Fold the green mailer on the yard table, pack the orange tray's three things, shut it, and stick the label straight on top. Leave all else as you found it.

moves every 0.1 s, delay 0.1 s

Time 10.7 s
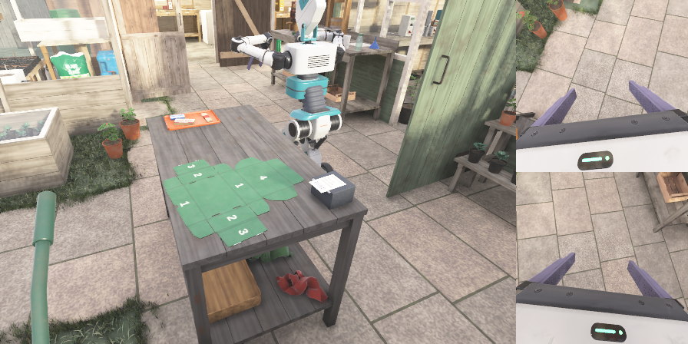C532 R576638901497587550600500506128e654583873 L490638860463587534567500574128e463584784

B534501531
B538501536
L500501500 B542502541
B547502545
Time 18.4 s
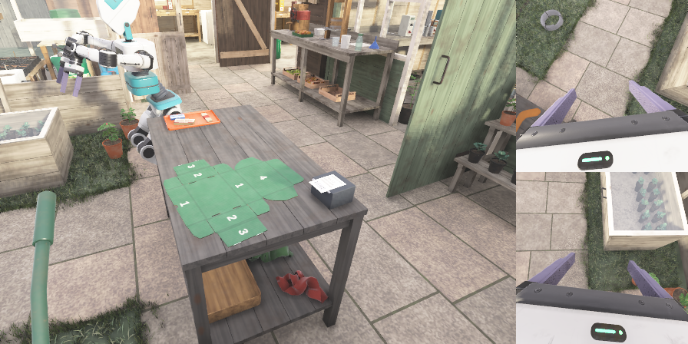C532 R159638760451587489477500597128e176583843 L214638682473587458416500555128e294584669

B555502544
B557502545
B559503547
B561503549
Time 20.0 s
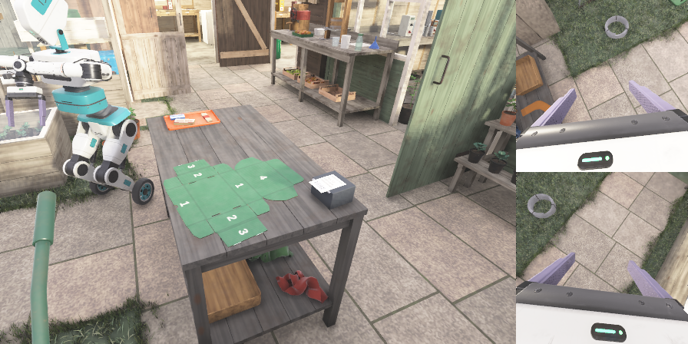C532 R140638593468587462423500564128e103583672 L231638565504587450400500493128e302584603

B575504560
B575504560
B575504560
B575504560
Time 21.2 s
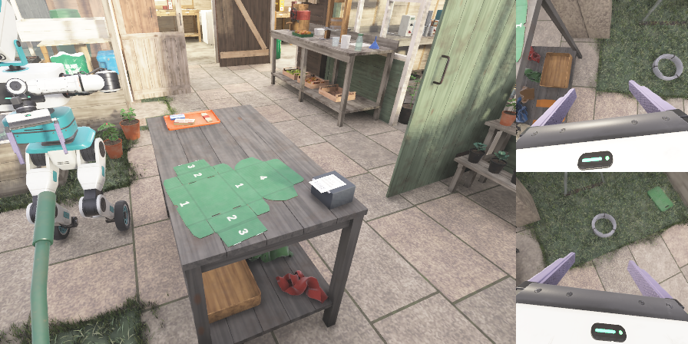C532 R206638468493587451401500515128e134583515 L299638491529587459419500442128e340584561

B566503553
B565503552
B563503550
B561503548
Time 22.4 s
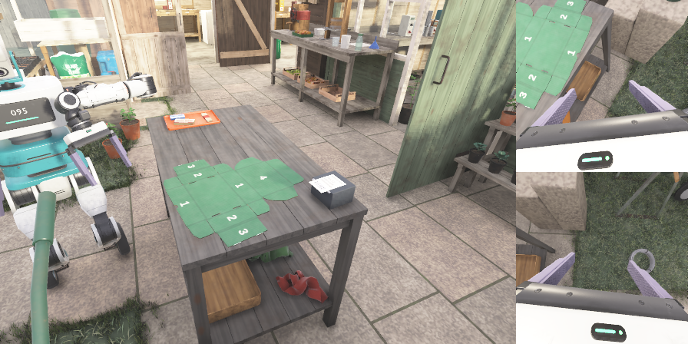C532 R298638405514587452404500472128e214583417 L373638464543587475450500413128e382584545

L500500500 B539501531
B536501529
B533501526
B530501524
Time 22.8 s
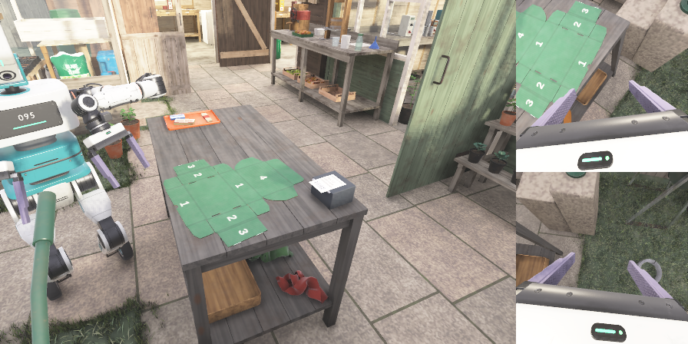C532 R321638397518587454407500464128e238583400 L390638463545587479458500409128e392584544

B527501521
B523500519
R499500500 L499500499 B520500516
B517500514
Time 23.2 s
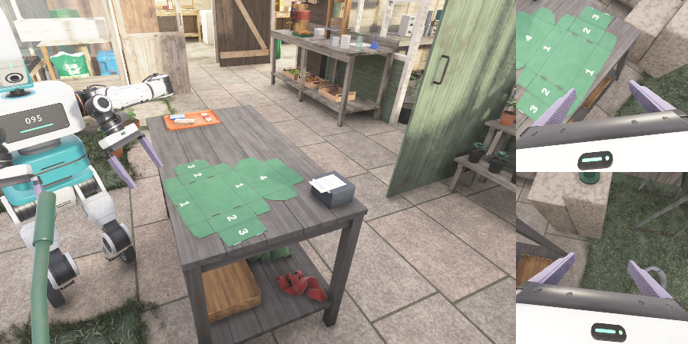C532 R337638393521587455409500458128e255583390 L402638463547587482464500407128e399584544

B514500511
B511500508
B508500506
hold
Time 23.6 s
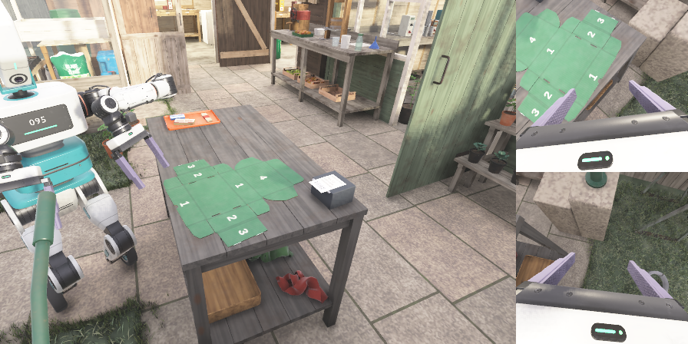C532 R345638391523587455411500455128e264583385 L408638462547587484467500406128e403584543

hold
hold
R500498500 L500498500
R500492500e500492500 L500492500e500492500
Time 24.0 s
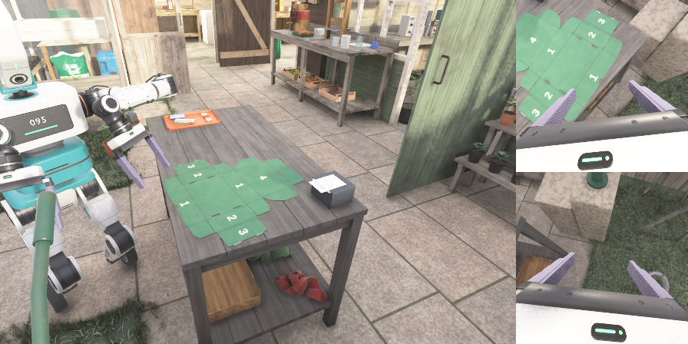C532 R346638391523587456411500455128e265583385 L408638463547587484467500405128e403584543

R500484500e500483500 L500484500e500483500
R500480500e500479500 L500480500e500479500
R500482500e500482500 L500483500e500482500
R500488500e500488500 L500489500e500488500
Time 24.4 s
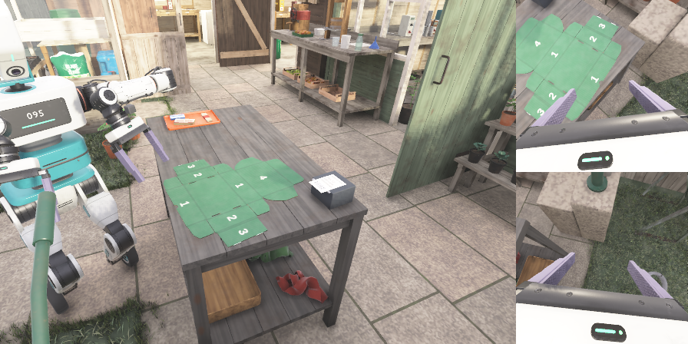C532 R346631391523587455411500455128e265577385 L408631462547587484467500405128e403578543

R500496500
hold
hold
hold
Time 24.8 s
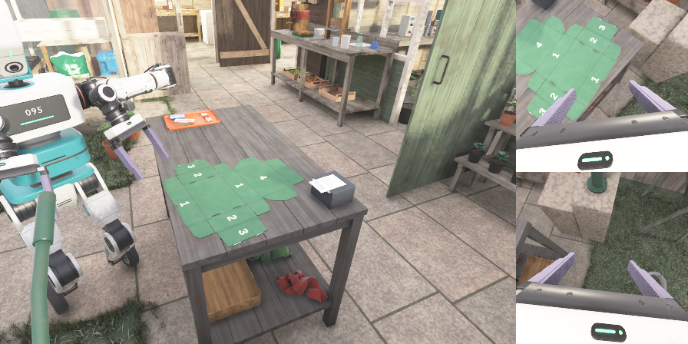C532 R346629391523587456411500455128e265574385 L408629462547587484467500405128e403575543

L500499500 B501500501
B502500505
B505500514
B509500525
B513500536
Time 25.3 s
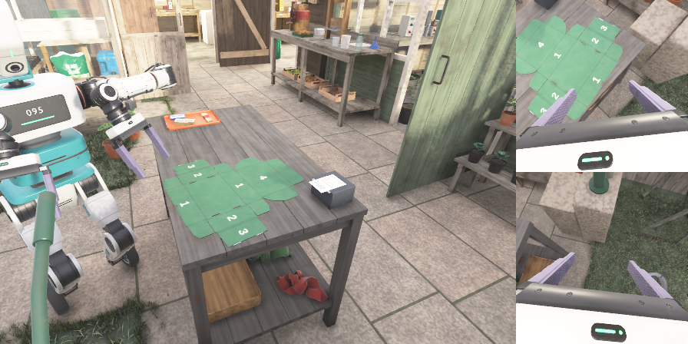C532 R349629391524587456412500453128e268574384 L410629464548587485469500405128e403575545

L501500501 B516501546
R501500501 B519501555
B521501562
B523502568
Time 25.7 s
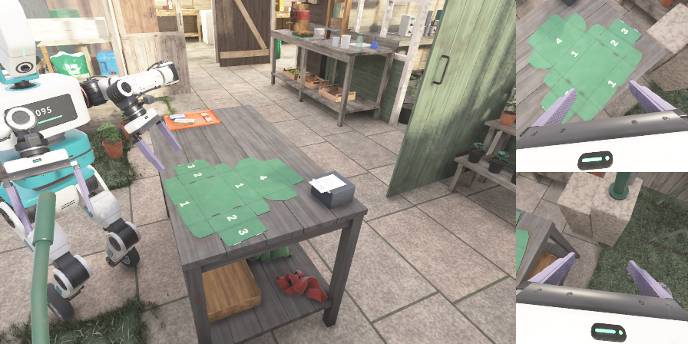C532 R370629398529587460419500441128e291574379 L420629479549586491482500402128e403575558

R501500500 B525502572
L501501501 B526502575
B527502577
B527502577
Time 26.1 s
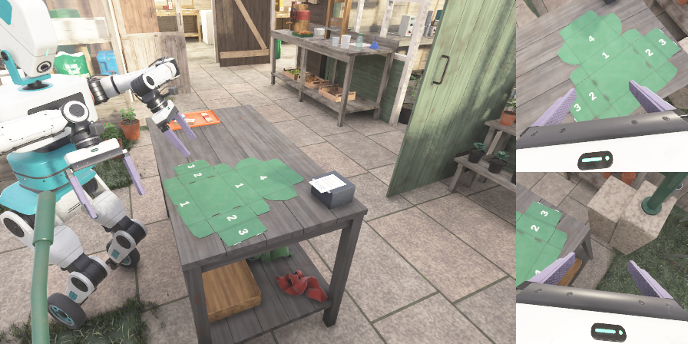C532 R406629418538587468436500423128e340574381 L435629508550587504507500400128e397575583

B526502576
B524502572
B523501567
B521501561
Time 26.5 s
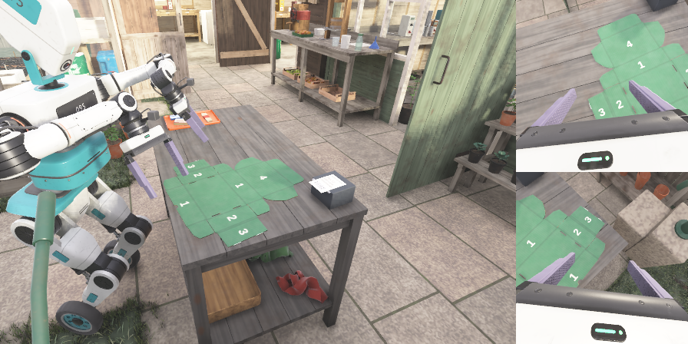C532 R431629440544587476453500412128e368574388 L441629534548587514527500404128e390575598

B518501554
B515501545
L499499499 B512500535
R499500499 B509500525
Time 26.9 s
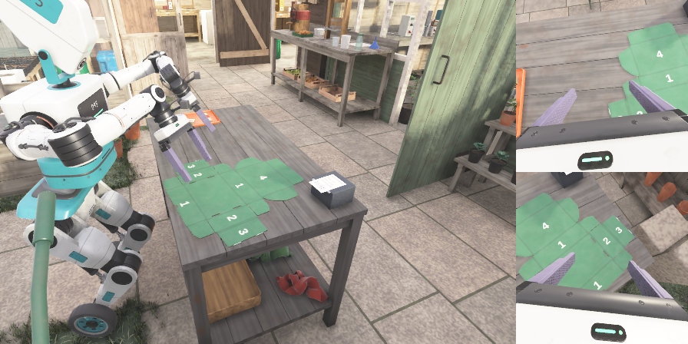C532 R449629463547587485470500405128e399574402 L441629558545587522544500410128e379575612

B505500514
R499500498 L500500499
hold
hold
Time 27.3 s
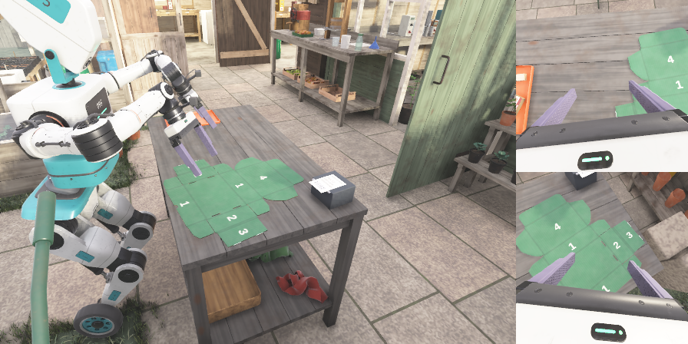C532 R452629468548587487473500404128e402574404 L441629562544587524548500412128e378575613

hold
R499506500499493505460 L495505485498500504460
R498511500498485510460 L489510468495499508460
R498515499498480513460 L485515454494499511460
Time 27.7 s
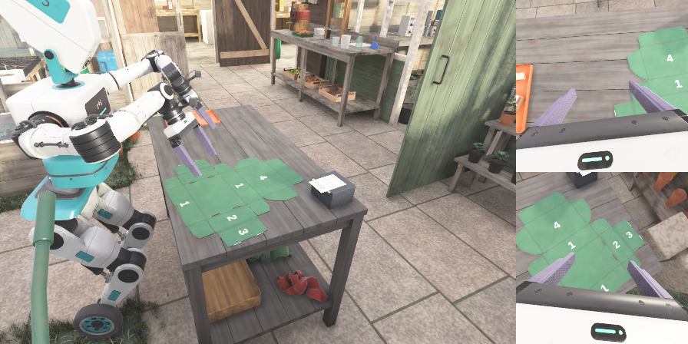C532 R451630468546588488478499403128e401575403 L440630559542588523548500412128e379575612

R497517499498478515500 L483517447492499513500
R496517499498477516460 L481518443491499514500
R496517499498477516460 L480518442491499514460
R496516498498477515460 L480518442491499514460
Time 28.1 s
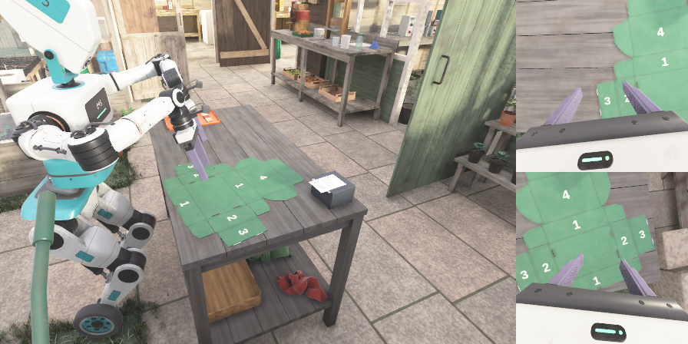C532 R450637467528596498511494401088e401579401 L432637537524596514550500413089e390577598

R495518498498477515460 L481520444491499514460
R496529498498480513460 L485530454493499511460
R497540498498484510460 L489540467495500508470
R499544499499491506460 L494544483497500504500
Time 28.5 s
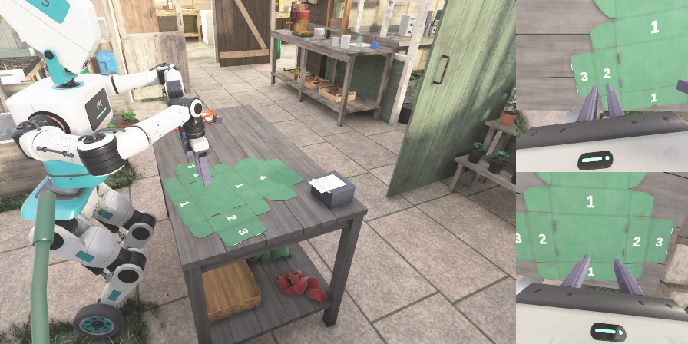C532 R448649466503600501546499411048e404586404 L423649512502600502551501414000e398587580

R500541500499497502460 L498540495
R500525500500500500460 L500524500
R500508499500500499500
R500500499500500499470 L500500500
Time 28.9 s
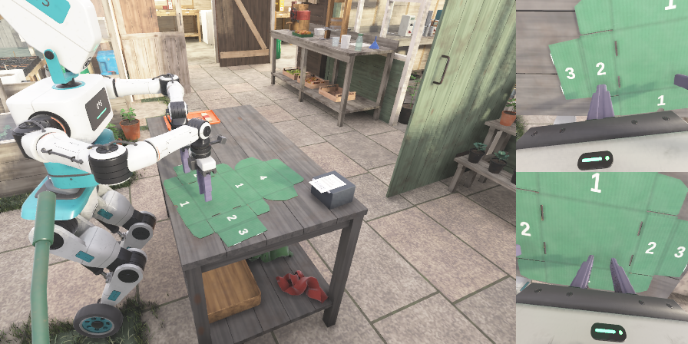C532 R448663466499600500551500414029e405591405 L422663509500600501551501414000e398593580

R500499500
hold
hold
hold
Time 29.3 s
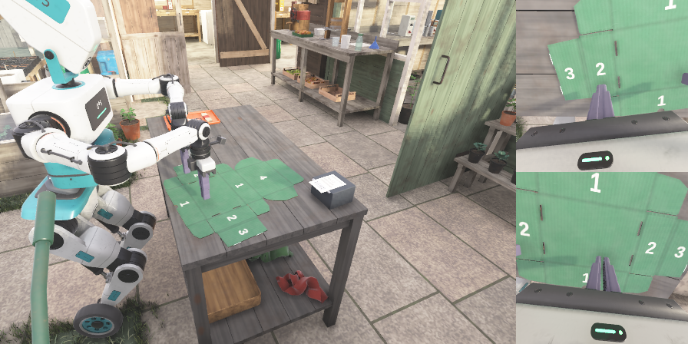C532 R448663466500600500551500414000e405591405 L422663509500600500551500414000e398594580

hold
hold
R501510499 L501509499
R501518499 L501518498
R500517499 L500517499
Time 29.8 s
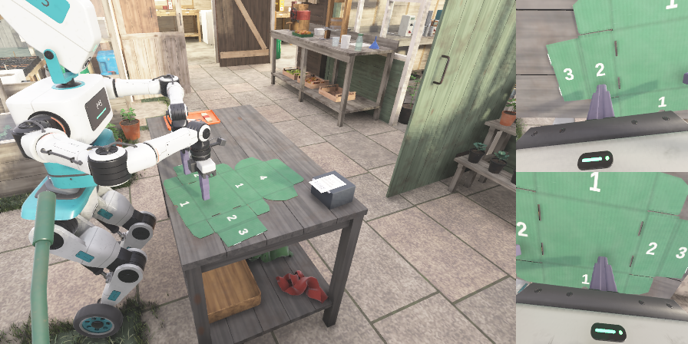C532 R448666466500600500551500414000e405592405 L423666509500600500551500414000e398594580

R500510500 L499510500
R500507500500499500500e500500500 L500507500
R500507501500500500500e501500502 L500508501
R498506506500502500500e502502504 L501506507500501500500
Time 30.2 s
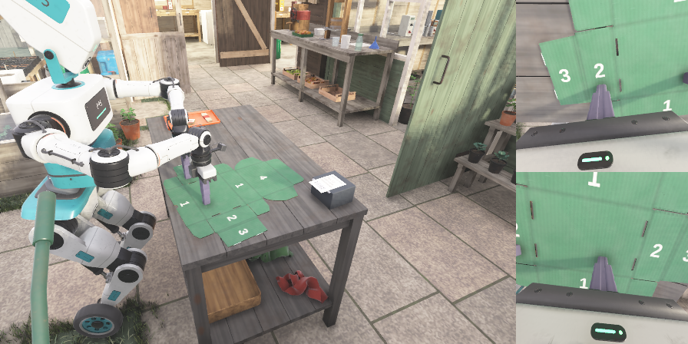C532 R448670466500600500552500414000e405594405 L422670509500600500551500414000e398597579

R495506512500504501500e503501506 L501507514500503501500
R491507520501505501500 L502507523500505501500
R489507526501507501500 L502507530501507500500
R487507531500509501500 L503507536501508500500
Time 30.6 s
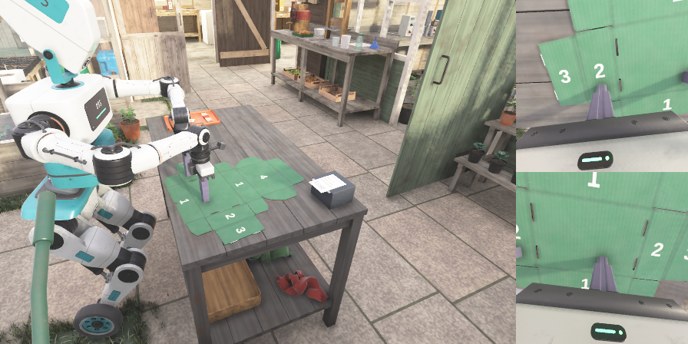C532 R446670471501600500545499411000e406593407 L423670514500600499546499411000e397597584

R485507534500510501500 L503507540501509501500
R484507536501510501500 L504507542501510501500
R486507534501509501500 L504507540501510500500
R488507528501507501500 L503507536502508500500
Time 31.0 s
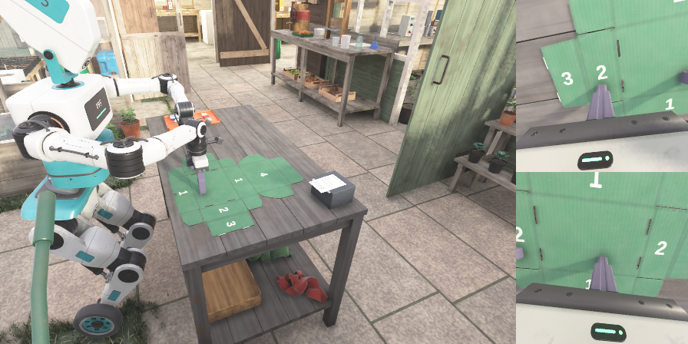C532 R441670486500600499531499405000e411594418 L425670531501600499532498405000e391596599

R490506523501506500500 L503507531502507501500e489497518
R490506523501507501500 L504507530502507501500
R489507527500508501500 L504507533502508500500
R487507531500509501500 L505507537501509500500
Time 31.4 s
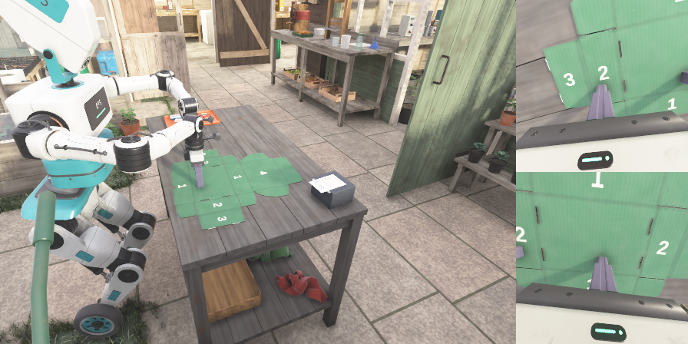C532 R438670494500600500522500402000e412594423 L426670541500600499522499403000e387595605

R486506533501509501500 L505507540501509501500
R488506528501508501500 L505507535501508501500
R492506520500506500500 L504507527501507500500
R495506512 L502507517
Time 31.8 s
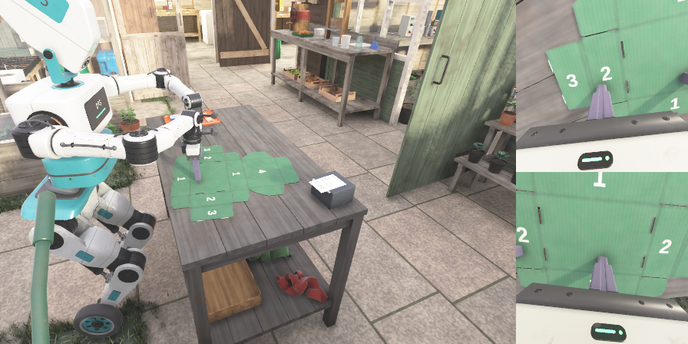C532 R433670507501600500508500400000e414595435 L429670556500600499508499400000e380595614

hold
hold
hold
R497494494500500501517 L500498505501500501513
R495483484501499501530 L498490504501500501530
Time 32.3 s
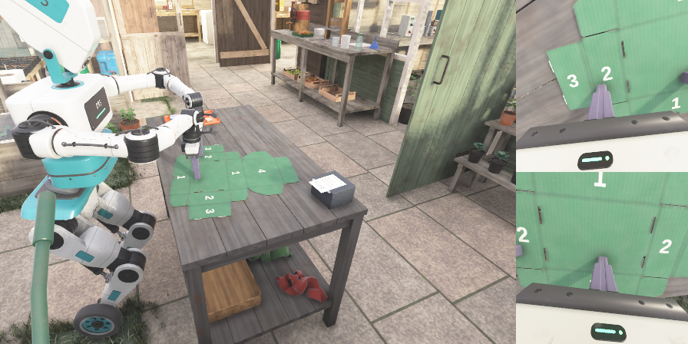C532 R433670508500600500508500400000e414594435 L429670557500600499508499400000e380595614

R494481469502499500500 L490485499500499500500
R490489457502498500540 L481485495499498499540
R490496451502498501540 L476489495498497499540
R490496451502498501538 L474493494497497500523
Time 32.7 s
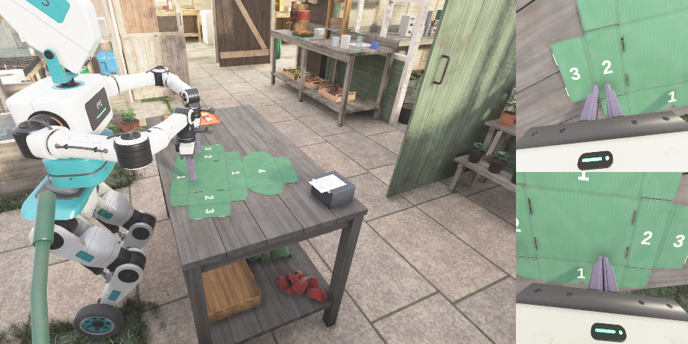C532 R430664495500600502510502401012e412592421 L424665557500600499509499400027e377593617

R489496451501497501500 L473495494497497500500
R490497452501497501500 L474497494498497500500
R492503460501498501500 L481503496
R494509470501499500500e481502474 L489509498499499501500
